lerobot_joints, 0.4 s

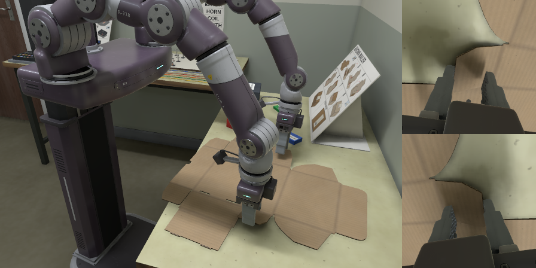R joints 1 61 26 59 16 35 -14, 540 -158 39, 0 16 -99, 0 -99 -16, 38. L joints 1 64 18 67 16 32 -15, 539 163 40, 0 -15 -99, 0 -99 15, 38. Torso joints 793. Base. Camera 659 -697 549, -37 79 -49, 90 43 1
{"right_j1.pos": 0.6, "right_j2.pos": 61.0, "right_j3.pos": 26.5, "right_j4.pos": 58.6, "right_j5.pos": 16.1, "right_j6.pos": 35.2, "right_j7.pos": -13.9, "right_grip.pos": 40, "left_j1.pos": 0.9, "left_j2.pos": 63.8, "left_j3.pos": 18.1, "left_j4.pos": 66.6, "left_j5.pos": 16.1, "left_j6.pos": 32.4, "left_j7.pos": -14.6, "left_grip.pos": 40, "t1.pos": 793.1, "forward.pos": 0.0, "left.pos": 0.0, "turn_left.pos": 0.0}

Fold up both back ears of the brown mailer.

{"right_j1.pos": 0.7, "right_j2.pos": 56.5, "right_j3.pos": 27.7, "right_j4.pos": 60.0, "right_j5.pos": 30.0, "right_j6.pos": 40.6, "right_j7.pos": -24.5, "right_grip.pos": 38, "left_j1.pos": 1.2, "left_j2.pos": 59.5, "left_j3.pos": 19.1, "left_j4.pos": 67.7, "left_j5.pos": 30.8, "left_j6.pos": 38.4, "left_j7.pos": -26.3, "left_grip.pos": 38, "t1.pos": 792.3, "forward.pos": -0.1, "left.pos": 0.0, "turn_left.pos": 0.0}
